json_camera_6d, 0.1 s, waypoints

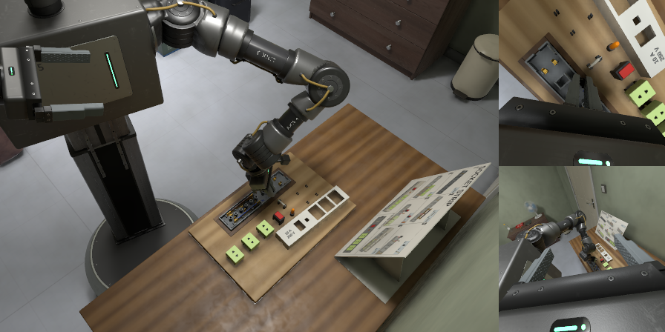R -262 -137 658, 87 -11 48, 36 81 -46, 110. L 69 80 1285, 33 59 73, -17 80 -57, 10. Camera 1157, 3 -58 -81
{"right": {"position": [-0.262, -0.137, 0.658], "rotation": [0.333, -0.575, -0.748, 0.359, 0.810, -0.463], "gripper": 0.110}, "left": {"position": [0.069, 0.080, 1.285], "rotation": [0.927, -0.064, -0.369, -0.171, 0.804, -0.570], "gripper": 0.010}}

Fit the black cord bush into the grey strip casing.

{"right": {"position": [-0.262, -0.137, 0.658], "rotation": [0.333, -0.574, -0.748, 0.358, 0.811, -0.463], "gripper": 0.110}, "left": {"position": [0.080, 0.064, 1.295], "rotation": [0.883, 0.072, -0.463, -0.351, 0.756, -0.552], "gripper": 0.000}}
